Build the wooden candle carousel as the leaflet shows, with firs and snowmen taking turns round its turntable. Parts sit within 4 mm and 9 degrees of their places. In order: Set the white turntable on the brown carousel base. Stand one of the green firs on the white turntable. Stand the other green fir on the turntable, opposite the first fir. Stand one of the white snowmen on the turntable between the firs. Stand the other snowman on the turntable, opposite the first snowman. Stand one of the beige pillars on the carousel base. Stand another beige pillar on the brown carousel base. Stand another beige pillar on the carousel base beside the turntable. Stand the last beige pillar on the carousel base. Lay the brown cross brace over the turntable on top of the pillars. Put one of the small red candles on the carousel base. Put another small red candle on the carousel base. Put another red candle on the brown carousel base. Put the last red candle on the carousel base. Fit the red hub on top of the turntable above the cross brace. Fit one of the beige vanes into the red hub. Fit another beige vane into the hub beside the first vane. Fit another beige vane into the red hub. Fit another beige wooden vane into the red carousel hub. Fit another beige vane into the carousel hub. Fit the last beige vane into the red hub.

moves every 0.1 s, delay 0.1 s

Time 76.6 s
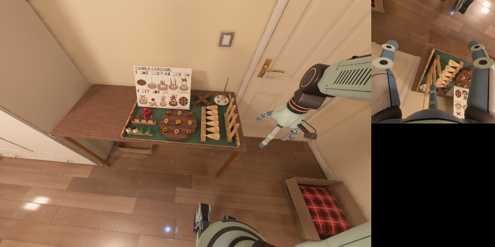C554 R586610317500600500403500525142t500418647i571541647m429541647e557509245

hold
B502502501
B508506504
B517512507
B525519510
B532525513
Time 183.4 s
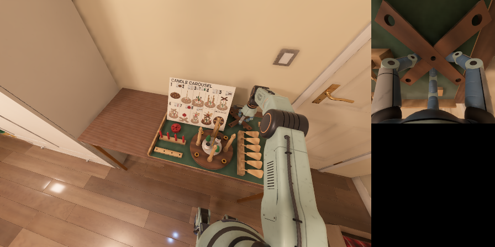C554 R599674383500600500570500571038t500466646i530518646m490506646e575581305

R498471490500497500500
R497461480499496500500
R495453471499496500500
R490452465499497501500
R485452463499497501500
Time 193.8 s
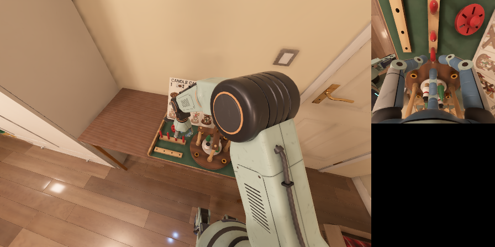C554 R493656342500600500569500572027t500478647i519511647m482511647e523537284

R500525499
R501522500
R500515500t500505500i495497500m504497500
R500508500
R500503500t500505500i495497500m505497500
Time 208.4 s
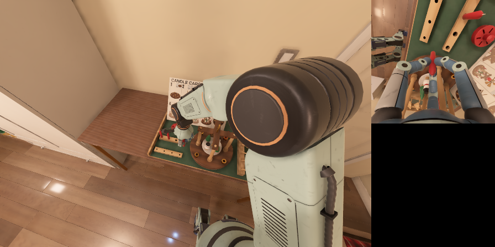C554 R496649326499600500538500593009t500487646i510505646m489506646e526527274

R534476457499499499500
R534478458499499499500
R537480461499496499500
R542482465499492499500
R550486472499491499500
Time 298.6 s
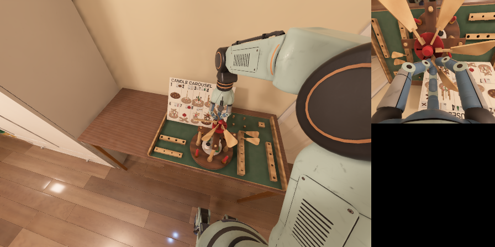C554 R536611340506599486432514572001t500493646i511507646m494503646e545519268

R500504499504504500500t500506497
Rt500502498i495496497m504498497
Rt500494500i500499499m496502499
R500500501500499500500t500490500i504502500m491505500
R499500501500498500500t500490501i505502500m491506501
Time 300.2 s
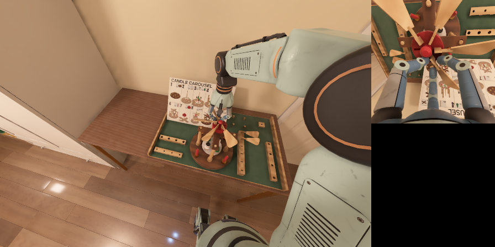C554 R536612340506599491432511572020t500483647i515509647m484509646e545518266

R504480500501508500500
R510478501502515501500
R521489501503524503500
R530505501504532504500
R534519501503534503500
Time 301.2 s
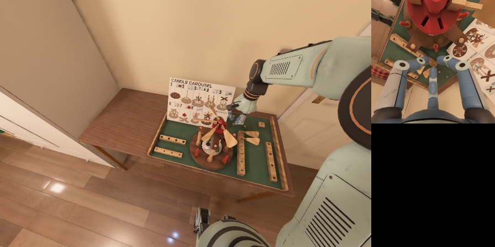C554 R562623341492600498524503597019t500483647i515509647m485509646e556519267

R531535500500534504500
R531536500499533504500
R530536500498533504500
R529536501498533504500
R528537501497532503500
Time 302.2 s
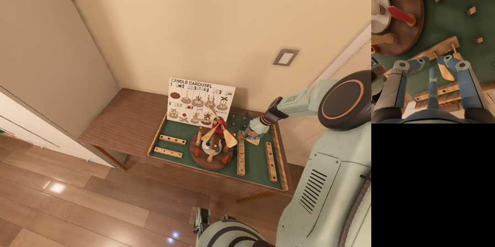C554 R588660341482598504595517526019t500483647i515509647m485509646e575537283

R499508500
R499503500
hold
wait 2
R500507500
R500514501
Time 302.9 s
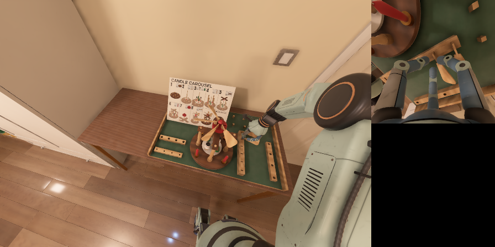C554 R588662342482598505595516526019t500483647i515509647m485509646e575538284

R500516502
R500515501t500505500i495497500m504498500
R500509500
R500504500t500505500i495497499m504498500
Rt500505500i494497499m505498500
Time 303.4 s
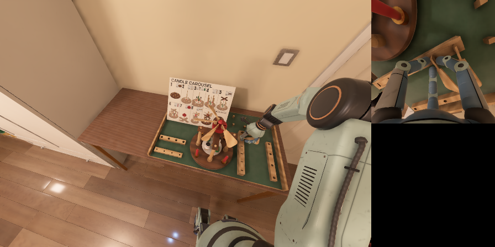C554 R588669342482598504595516526013t500486647i512507647m486507647e576542287

Rt500505500i499499499m505498500
Rt500505500m505498500
Rt500506499m506498499
Rm506498499
Rt500503498i495497498m504499498
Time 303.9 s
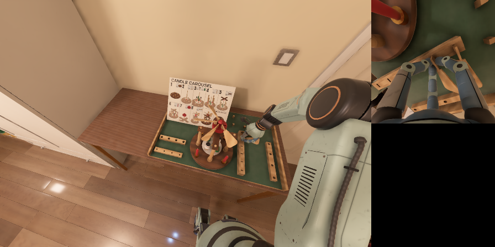C554 R588669342482598505595516526005t500492647i512507647m491504647e576542287

Rt500506496i491495495m508496495
Rt500510494i486492492m512494492
Rt500509495i488493493m510495493
Rt500507496i491495495m508497495
R500499500
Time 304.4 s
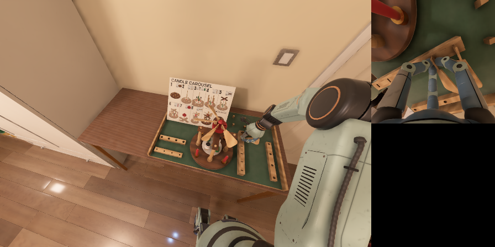C554 R588670342482598505595516526001t500493646i510506646m494503646e576542287

R500493500
R500486500
R496477499501497501500i491494495
R491469499501493501500
R484461498502487501500
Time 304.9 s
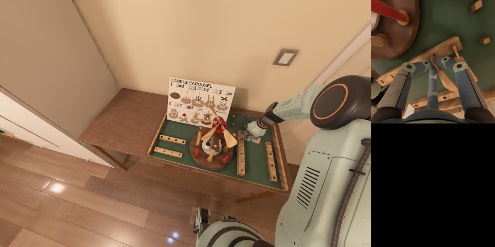C554 R587663342482598505595516528001t500493646i510507646m494503646e575539284

R478454497503482501500
R474452496504480502500
R472452496504480503500t500508496i489493494m509495494
R470452496504480503500t500509495i488492493m511494493
R469453496504480503500
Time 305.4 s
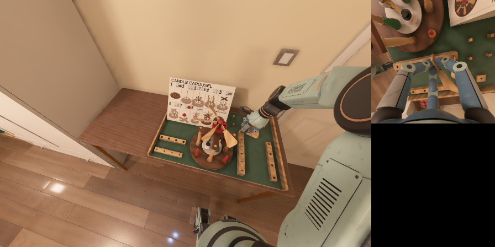C554 R575639340478597505580515558001t500493646i510507646m494503646e566525272

R469454496505480503500i488492493
R469454496505480502500
R468453496505479502500
R468455496505479503500
R467460495506479504500
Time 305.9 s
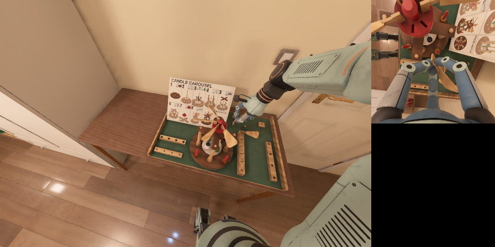C554 R556611338472596505548510587001t500493646i510507646m494503645e556513257

R468470496506480504500
R475489497506482504500
R485508498505486504500
R494516499502492503500t500508496i490493494m509495495
R499514500t500506497i491494495m507496496
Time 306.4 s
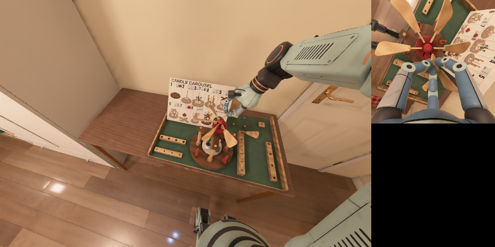C554 R543603336464593505518502598001t500493646i510507646m494503645e554512254

R500508500
hold
hold
hold
hold
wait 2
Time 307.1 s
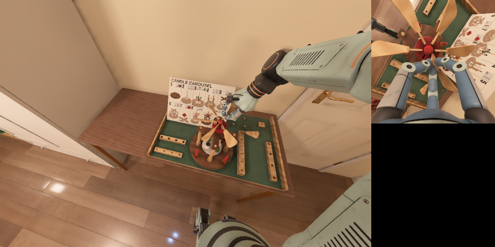C554 R543606336463593505517502598001t500493646i510507646m494503646e554512255

R500501500501501499500
R499503500
R499503500501502498500
R500503500
R501503499500501499500
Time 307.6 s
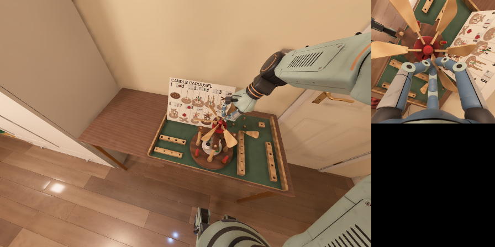C554 R543607336466594507520500598001t500493646i510507646m494503646e554512254

R501504499
R502503499
R502503499
R502503500
R502502500
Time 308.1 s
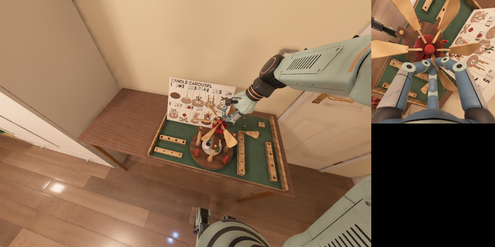C554 R544609336466594507520500598001t500493646i510507646m494503646e554512254

R502502500
hold
R500501501497501497500
R498500502494501493500
R496500503492501491500
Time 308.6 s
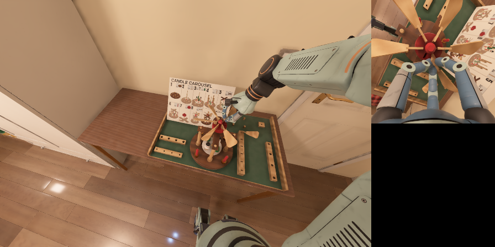C554 R544610336469595504521503598001t500493646i510507646m494503646e554512255

R496501504491501491500
R496501503492501492500
R497501503493501493500
R498500502496501495500
R499501501498501498500
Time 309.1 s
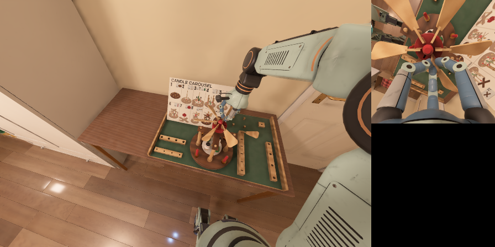C554 R543610337483598490524514596001t500493646i510507646m494503646e552516262

hold
hold
hold
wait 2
R500501499501501498500
R499502498502502497500
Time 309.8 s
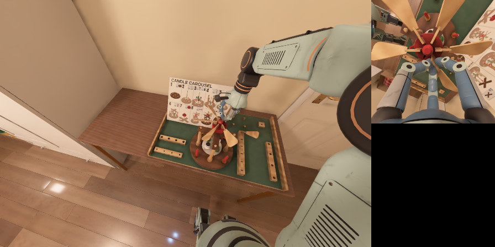C554 R543611337485598490525514596001t500493646i510507646m494503646e551516263

R499502498502503497500
R500503499503503496500
R499504499503503496500
R499503498503503496500
R499503498503503497500
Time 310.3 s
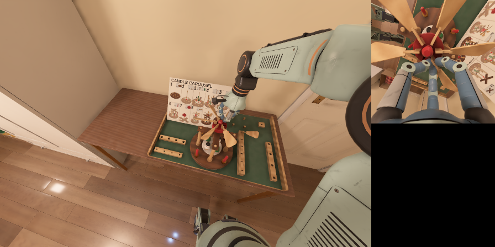C554 R543612336491599495531508595001t500493646i510507646m494503646e550514260

R499502499502503497500t500505498i493496497m506497497
Rt500502499i498498499m502499499
R500501500t500499500i501500500m499501500
R501500501500498500500t500497500i503501500m497502500
R501500502500497500500t500495500i504502500m496502500
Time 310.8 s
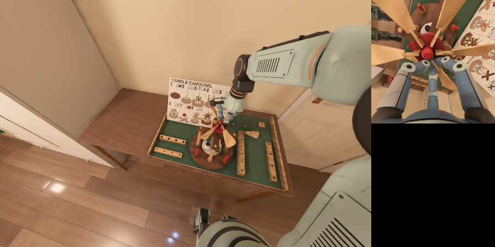C554 R543613336494600497534504594003t500492647i511507647m493503646e549514259

R500500502500497500500t500491500i507504499m493504500
R500500502500497500500t500492500i505502500m494504501
R501500501500497500500i501500500
R501500501
Rm499501500
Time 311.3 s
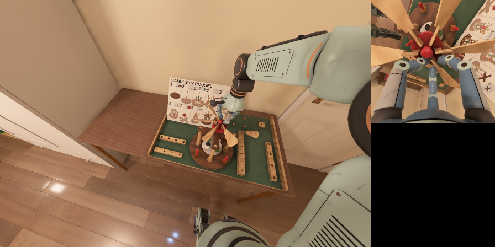C554 R543613337495600497528504596019t500483647i517510647m486507646e549514260

Rm499501500
hold
hold
R499493500
R500485500500501500500t500501500i499499500m501500500
R508480500501506500500
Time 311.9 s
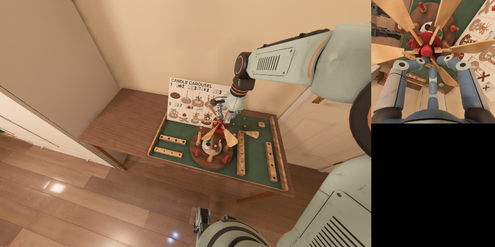C554 R543610337495600497529504596019t500482646i516509647m485509647e549514258

R519481501500513501500
R535495504500519502500
R547513507500522503500
R550528509500522503500
R546537511500520502500
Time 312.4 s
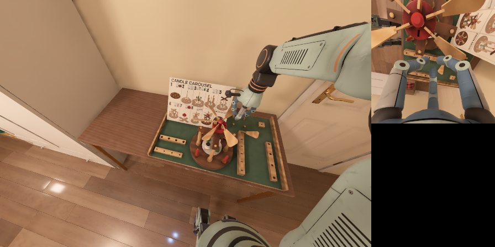C554 R562611340490599500559506581018t500483646i515508647m485508647e556515261

R540544513499520502500
R536548515499522503500
R532550516500522503500
R529551516500520504500
R528553516499520503500
